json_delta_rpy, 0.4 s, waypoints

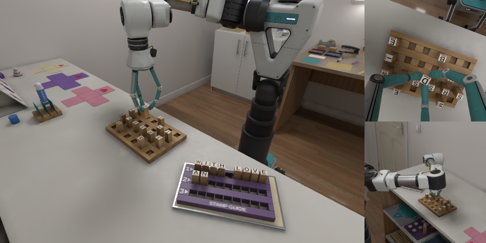R 523 -274 108, 1 0 -100, 29 96 0, 17, tips 0 -14 199, 14 7 199, -13 7 199. Base. Camera 950 220 477, -66 -51 -56, -61 79 0

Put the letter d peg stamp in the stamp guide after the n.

{"arm": {"position": {"x": 18.2, "y": 73.2, "z": 11.0}, "rotation": {"roll": -0.1, "pitch": 0.1, "yaw": -29.8}, "grip": 0.01, "thumb": {"thumb_x": 0.0, "thumb_y": 3.0, "thumb_z": -0.9}, "index": {"index_x": -6.8, "index_y": -2.3, "index_z": -2.0}, "middle": {"middle_x": 7.0, "middle_y": -3.0, "middle_z": -2.0}}, "base": {"forward": -0.1, "left": 0.1, "turn_left": 0.0}}
